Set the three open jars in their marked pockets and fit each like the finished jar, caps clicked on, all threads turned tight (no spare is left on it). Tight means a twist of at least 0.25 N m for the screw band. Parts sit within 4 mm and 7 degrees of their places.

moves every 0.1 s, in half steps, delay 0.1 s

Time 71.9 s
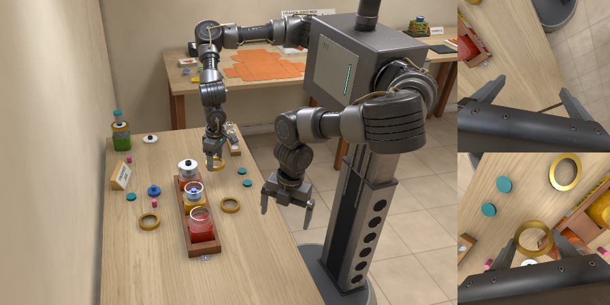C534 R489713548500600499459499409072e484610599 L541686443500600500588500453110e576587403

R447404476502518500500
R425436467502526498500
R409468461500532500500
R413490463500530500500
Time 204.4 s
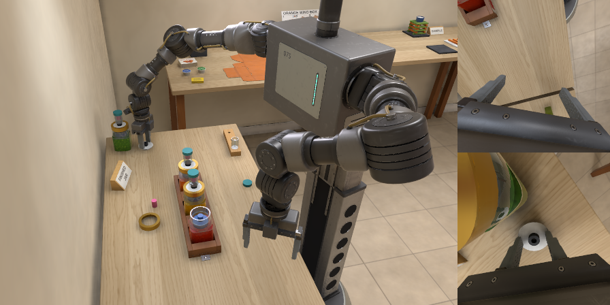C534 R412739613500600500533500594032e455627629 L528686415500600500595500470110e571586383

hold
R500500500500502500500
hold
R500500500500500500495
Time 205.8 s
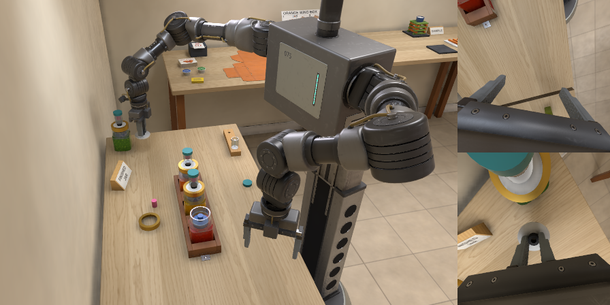C534 R412717598500600500518500598021e452615628 L529686415500600500595500470110e571586383

R512482384500460500500
R518480385500460500500
R524480385500458500500e470488427
R526480385500458500500e473486423
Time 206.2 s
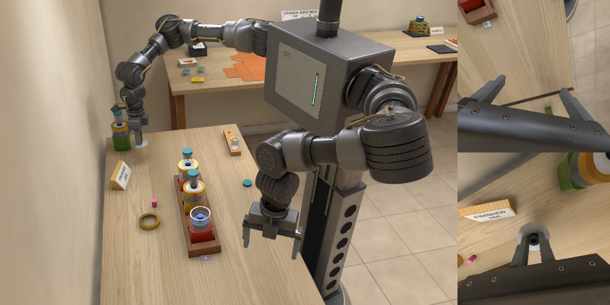C534 R415714575500600500491500600021e446613615 L528686415500600500595500470110e571586383

R528482385500460500500e477488421
R532480385498460500500e479488421
R538482389500460500500
R542482389500460500500
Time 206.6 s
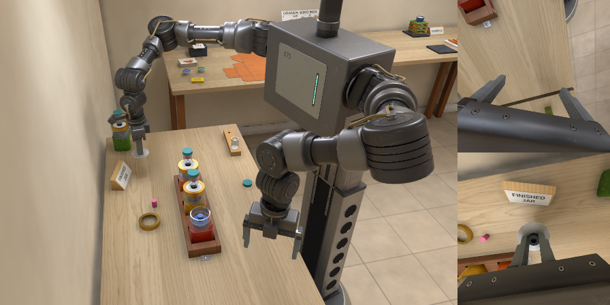C534 R421710552500600500463500593021e442611599 L528686415500600500595500470110e571587383

R546480394500460500500
R550480396498460498500
R554480396498460500500
R558482398500460500500
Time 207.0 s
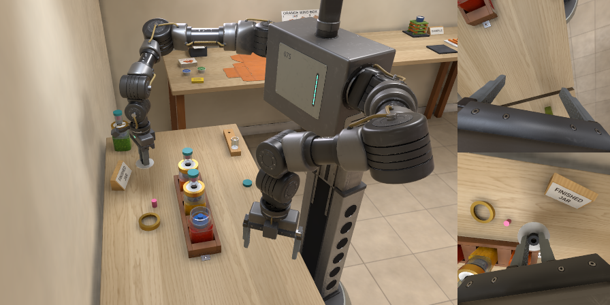C534 R430706531500600500440500580021e441609583 L528686415500600500595500470110e571587383

R563482400500460500500e507482406
R565480402500460500500
R569480406500460500500
R571482408500460500500
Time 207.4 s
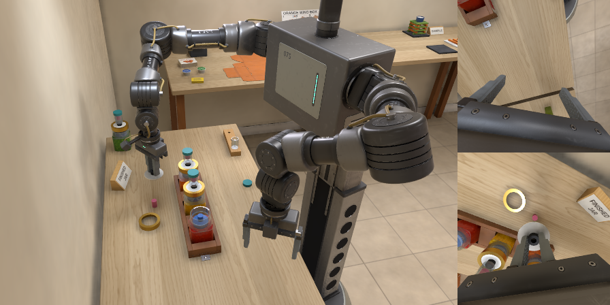C534 R442703512500600500420500560021e443606564 L528686415500600500595500470110e571586383

R577486411500458500500
R579490413500458500500
R583494415500460500500
R585498417500460500500
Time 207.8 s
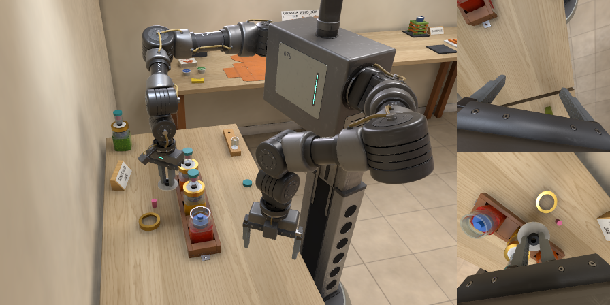C534 R457700494500600500406500535021e449605546 L528686415500600500595500470110e571586383

R589500421500460500500
R589502425498460498500
R576502439498466498500
R560502454500474500500
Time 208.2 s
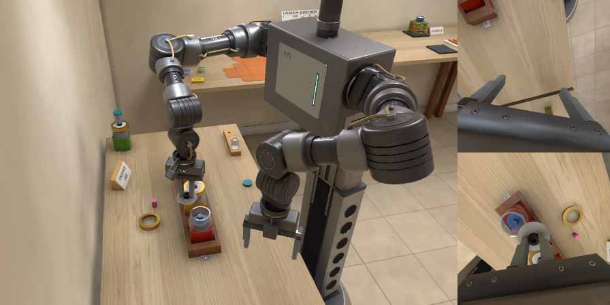C534 R474700479500600500400500509021e458606530 L528686415500600500595500470110e571586383

R533502475500486500500
R512500490
hold
hold
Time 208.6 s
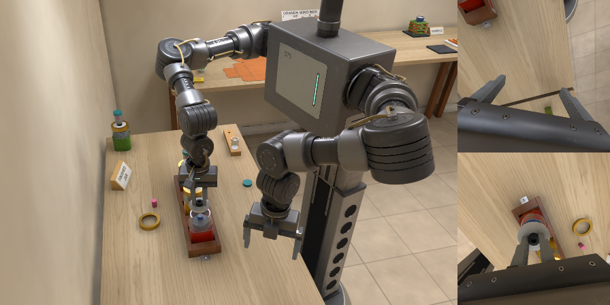C534 R481701474500600500400500500021e461606526 L529686415500600500595500470110e571586383

hold
R502524502e504510496
R504544504
R502552504
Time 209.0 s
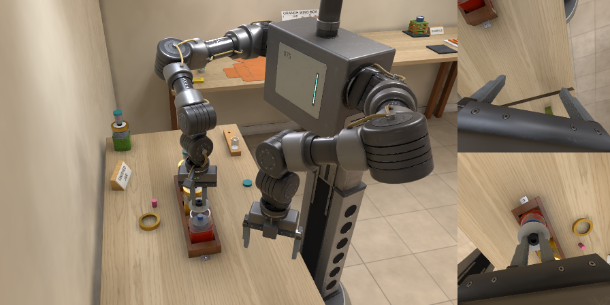C534 R481703474500600500400500500021e461608525 L528686415500600500595500470110e571586383

R500538502
R498522502
hold
hold
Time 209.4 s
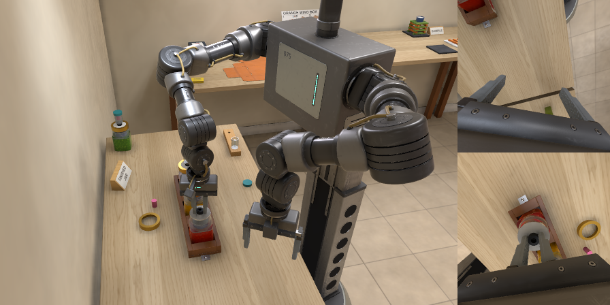C534 R481710475500600500400500500021e461611525 L528686415500600500595500470110e571586383

hold
hold
R500500500500500502513
hold
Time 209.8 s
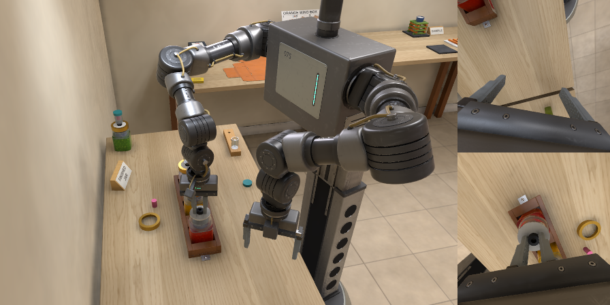C534 R481710475500600500400500500021e461611525 L528686415500600500595500470110e571586383

hold
hold
R498484502500498498500
R492454506500496498500
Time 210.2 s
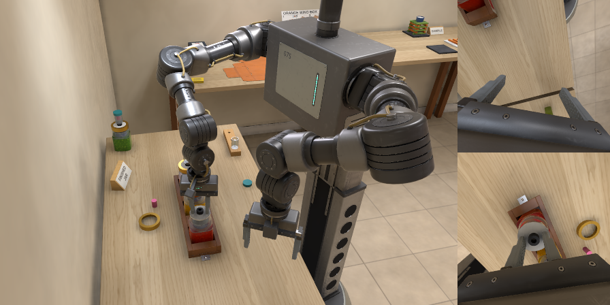C534 R481710475499600500400499500034e461611525 L528686415500600500595500470110e571586383

R472440513500486500540
R443452524500474502540
R423478533500464500540
R413498537500460500538
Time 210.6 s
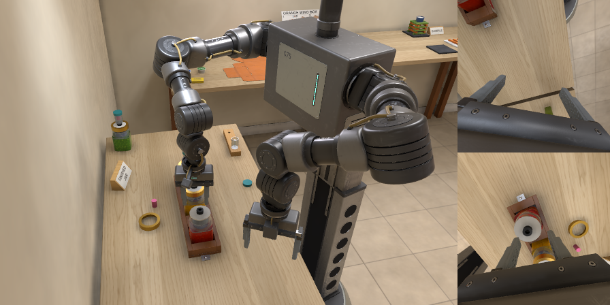C534 R474700478499600500401499488070e457603531 L529686415500600500595500470110e571586383

R411512537500458500500
R413522537500458500500
R415538535500460500500
R419558533500462500500
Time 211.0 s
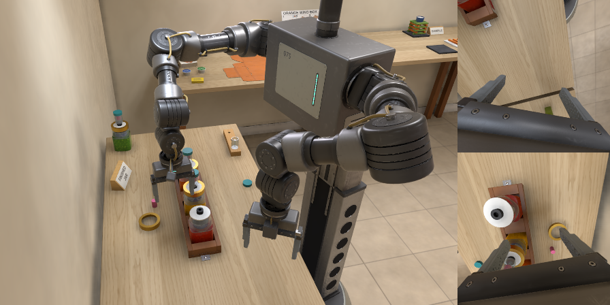C534 R456703485500600500408500460101e452603539 L528686415500600500595500470110e571586383

R425576533500464500500
R427586532500466502500
R435582528500470502500e500564510
R447568522500474502500e502560506
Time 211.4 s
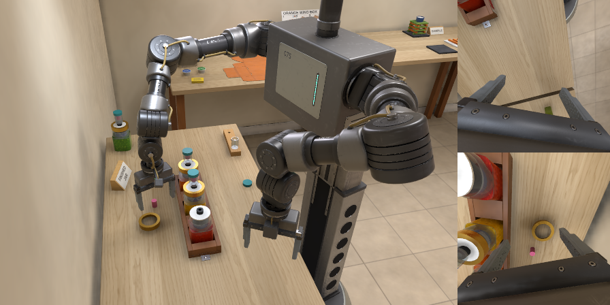C534 R441718491500600500420500440101e452614540 L528686415500600500595500470110e571586383

R465546515500482500500e504544506
R486522508e502524502
hold
R500498500
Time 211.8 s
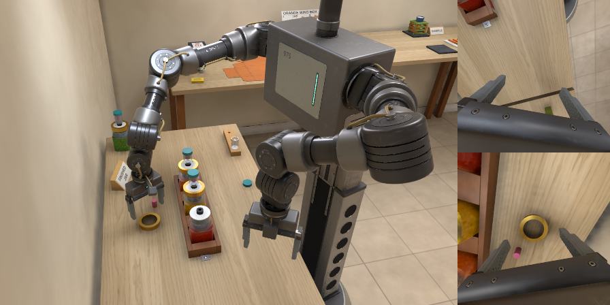C534 R435726494500600500427500432101e452620541 L528686415500600500595500470110e571586383

hold
R500502498
R500522500500496502500
R500544500500494502500
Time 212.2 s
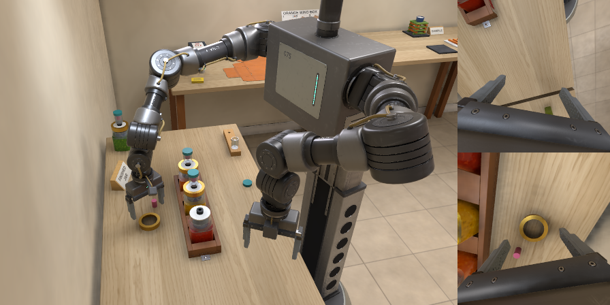C534 R435726494500600500427500432101e452621541 L528686415500600500595500470110e571586383

R500558500500494500500e516554495
R500558500
R500548500
R500534500500500502466
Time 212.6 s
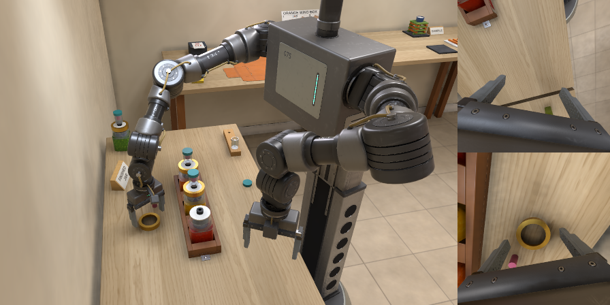C534 R435737494500600500429500429101e455631539 L528686415500600500595500470110e571586383

R500516500500504502500
R500506500500508500500
hold
hold
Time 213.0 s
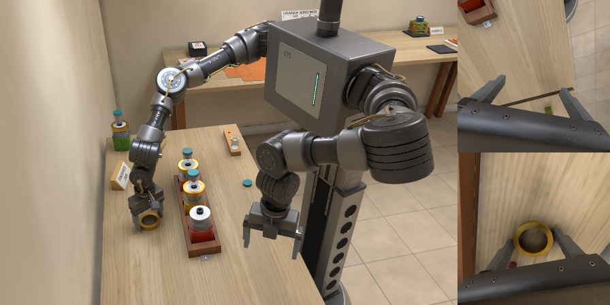C534 R435740494500600500427500432072e456633538 L528686415500600500595500470110e571586383

hold
hold
R502500502500500500491
hold
hold
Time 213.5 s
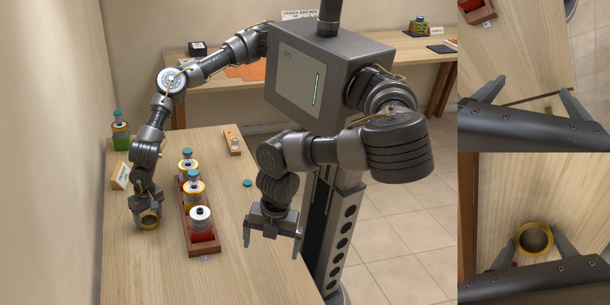C534 R435740494500600500427500432072e456633538 L528686415500600500595500470110e570586383

hold
R500468498
R506434496498498500500
R520406489498490500500
R543406485500482500500
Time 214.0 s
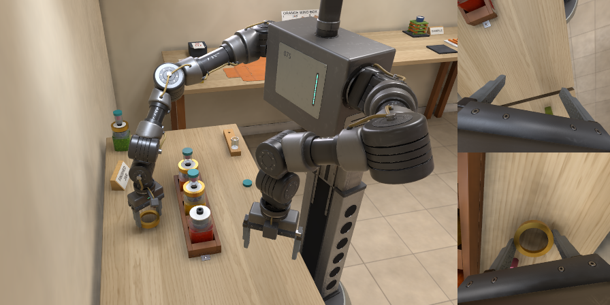C534 R436732493499600499428499431072e453624541 L528686415500600500595500470110e570586383

R563406476502476500500
R573412470502472500500
R579416467502470498500
R579420467500468498500
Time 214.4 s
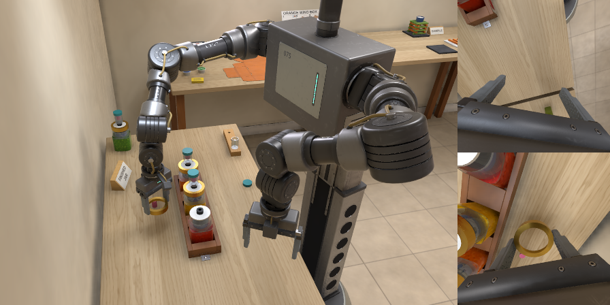C534 R448715488499600500440499420072e452610540 L528686415500600500595500470110e570586383

R583428467500466498500
R587438465500464500500
R593458461500464500500
R597476459500462500500
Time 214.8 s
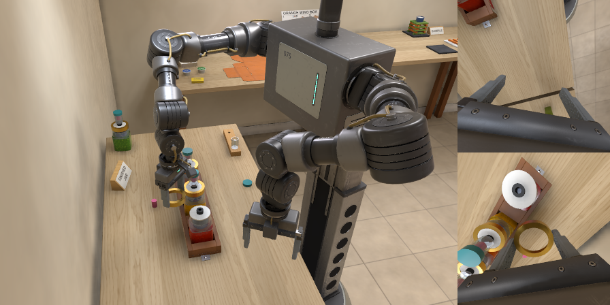C534 R464701482499600499460499408072e456600533 L528686415500600500595500470110e570586383

R587490465502466498500
R569494472502472500500
R539498483500484500500
R514500494
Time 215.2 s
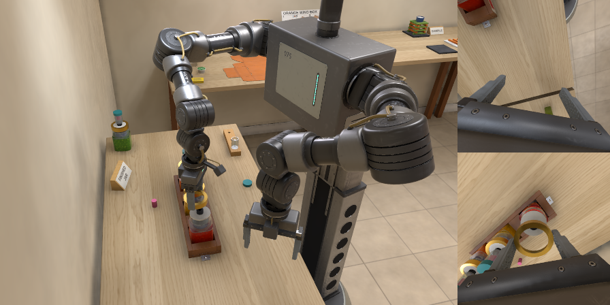C534 R480699475499600500481500402072e462599525 L529686415500600500595500470110e570586383

hold
hold
hold
hold
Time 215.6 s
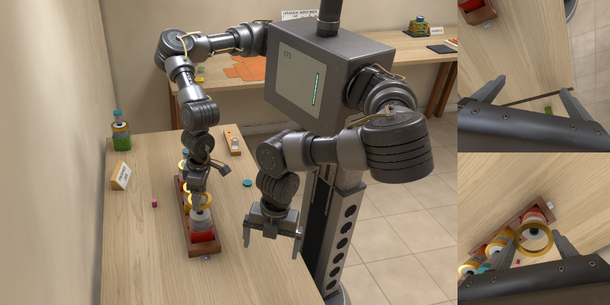C534 R481699475499600500482500402072e462599525 L528686415500600500595500470110e570586383

hold
R500500498
hold
hold
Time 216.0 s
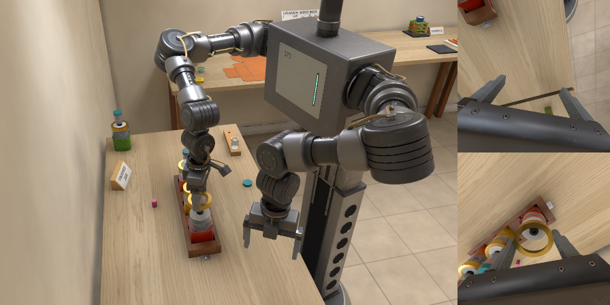C534 R481699475499600500482500402072e462599525 L528686415500600500595500470110e571586383

hold
R500520500
R500538502
R500548502
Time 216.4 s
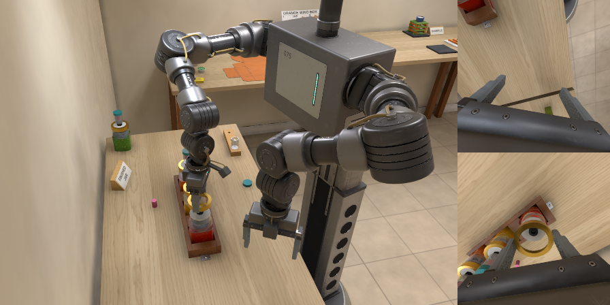C534 R481702475500600500482500402072e462602524 L529686415500600500595500470110e571586383

R498542500
R500530500
R500518500500508500500
R500508500500544500500
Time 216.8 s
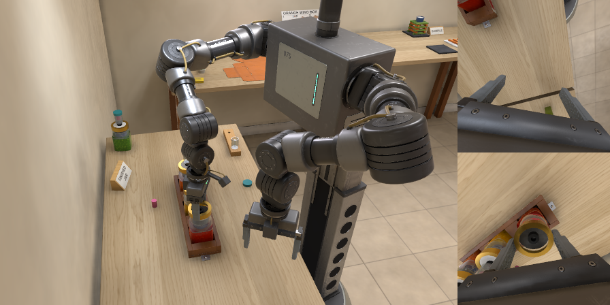C534 R480709475500600500480500402072e463607523 L528686415500600500595500470110e571586383

R500504500500586500500
R500502500500612500500
R500502502500618500500
R500502502500620500500
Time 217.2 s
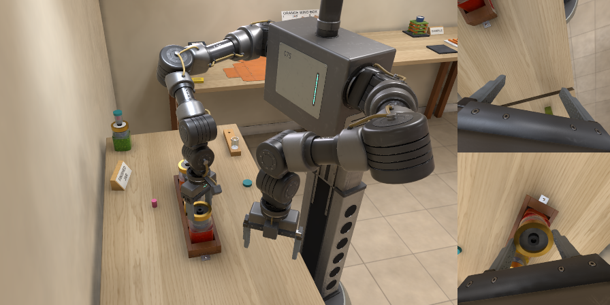C534 R481710475500600500424500435072e461612525 L528686415500600500595500470110e571586383

R500502502498618500500
R500502500498618500500e496518508
R500502500500616500500e500508502
R500502500500618500500e502500498
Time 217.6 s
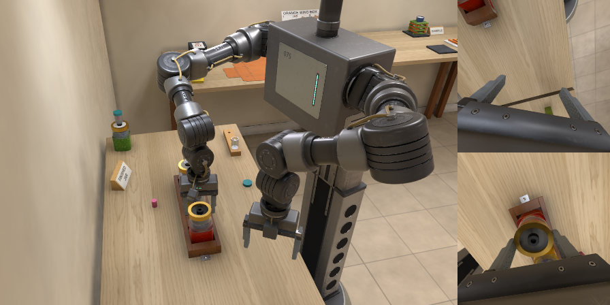C534 R481710475500600500400500509072e461617526 L528686415500600500595500470110e571586383

R500502500500620500500e500504502
R500502500500618500500e500502502
R500502502500618498500e500502498
R500502502500618500500e502498496
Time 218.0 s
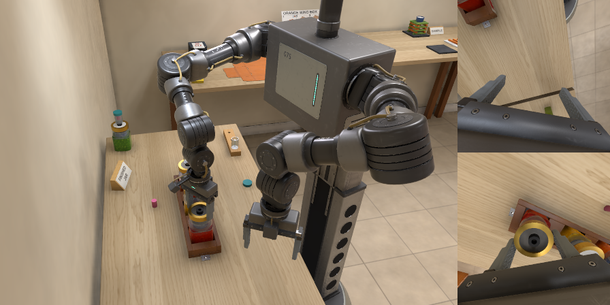C534 R481710475500600500438500578072e461617526 L528686415500600500595500470110e571586383

R500502502500618500500e500502502
R500502502500618500500e500502502
R500500500500620498500e500502500
R500502500500620500500e502500498
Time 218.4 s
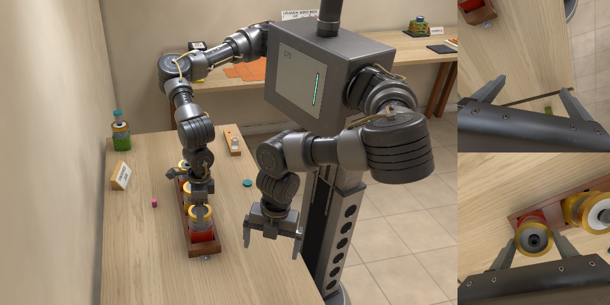C534 R481711475500600500513500599072e461617526 L528686415500600500595500470110e571586383

R500502500500618500500e500502502
R500502500500618500500e500500502
R498502502498618500500e498504502
R498502502498620500500e498500502
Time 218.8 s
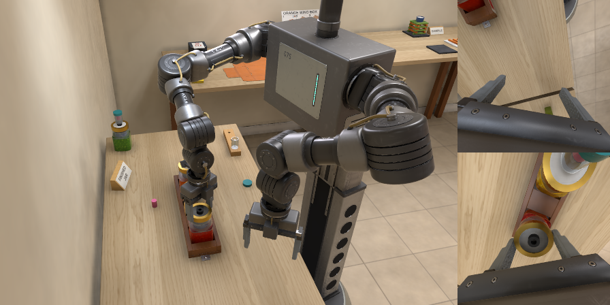C534 R481711475500600500581500559072e461618526 L528686415500600500595500470110e571586383

R498502502498618500500e498504502
R498502500500618500500e500502502
R498502500500618500500e500504502
R498502500500620500500
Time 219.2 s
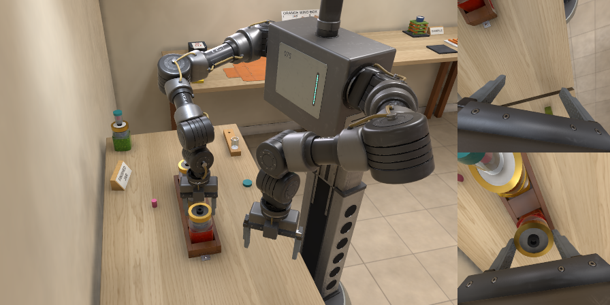C534 R481711475500600500599500483072e461618526 L529686415500600500595500470110e570586383

R498502502500612500500
R498502502500574500500
hold
R498502502500506502500
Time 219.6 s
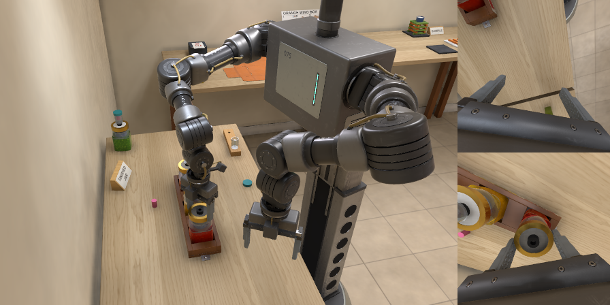C534 R481711475500600500576500435072e461622527 L529686415500600500595500470110e570586383

hold
hold
R498502502500500500500
R498502502500500500511
hold
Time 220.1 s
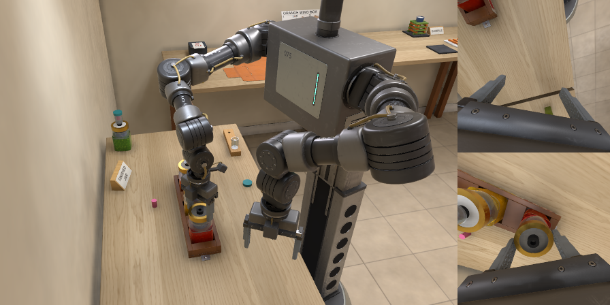C534 R481711475500600500576500435072e461622528 L529686415500600500595500470110e570586383

hold
hold
R502498498500476500500e500486498
R502498500500432500500
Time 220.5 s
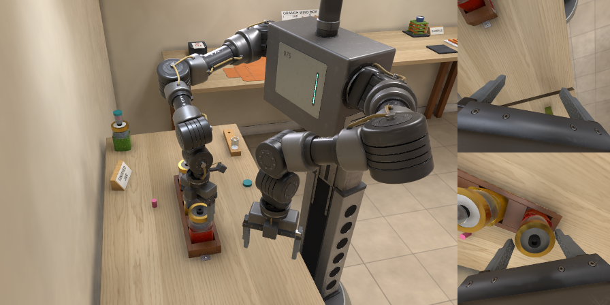C534 R480712475500600500576500435083e461621527 L528686415500600500595500470110e570586383

R500498500500396500500
R500500500500382500500e504468488
R500500500500380500500
R500500500500380502500
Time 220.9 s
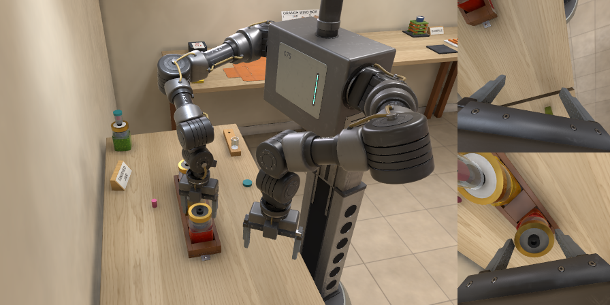C534 R480712475500600500600500498083e461615525 L528686415500600500595500470110e570586383

R502500500500380500500
R502498500500380500500e508466488
R500498502500380500500
R500500500500380500500
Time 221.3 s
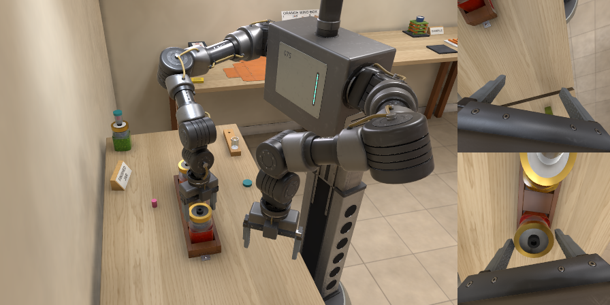C534 R481712475500600500570500572083e463609523 L528686415500600500595500470110e570586383

R500500500500382500500e510466486
R500500500498380500500
R500498500500380500500e504478494
R500500500500380500500e504496496
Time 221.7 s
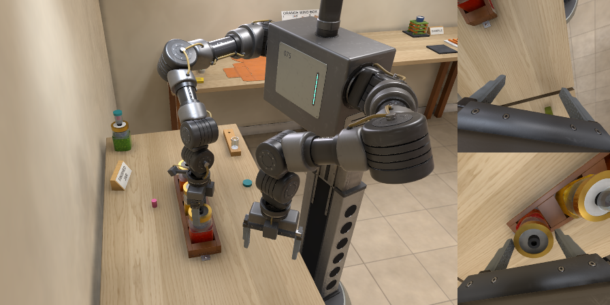C534 R481712475500600500496500600083e465604521 L528686415500600500595500470110e570586383

R500500502500380500500e500498500
R500500502500380500500e498502502
R500500502500382502500e498504502
R500500500500382500500e498504502
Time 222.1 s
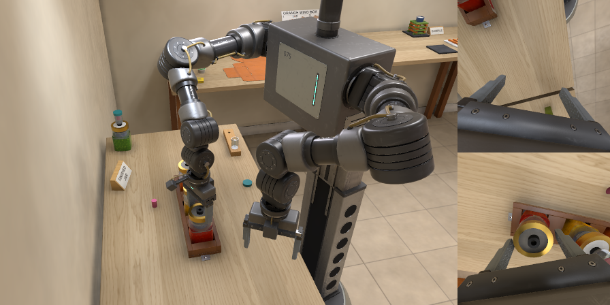C534 R481712475500600500424500565083e465604521 L528686415500600500595500470110e571586383

R500500500500380500500e498504502
R500498498500380500500
R500500500498380500500e498498502
R500500500500378500500e502500498
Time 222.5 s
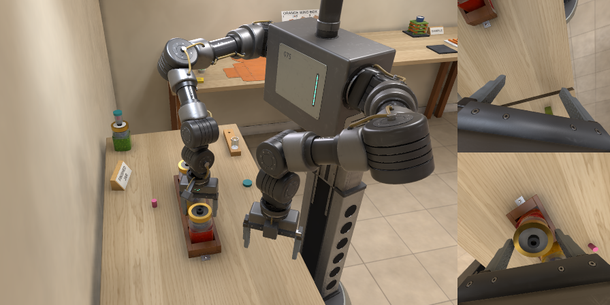C534 R481711475500600500401500490083e465603521 L528686415500600500595500470110e571586383

R500500502500380500500e498502502
R500500500500380500500e502500498
R500500502500382500500e500498500
R500500500500380500500e500502500
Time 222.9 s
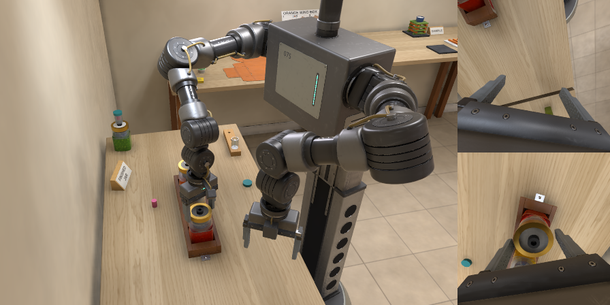C534 R480712475500600500439500421083e465604521 L528686415500600500595500470110e571586383

R500500500500378500500
R500500500500380500500
R500498500500406502500
R500498500500448500500
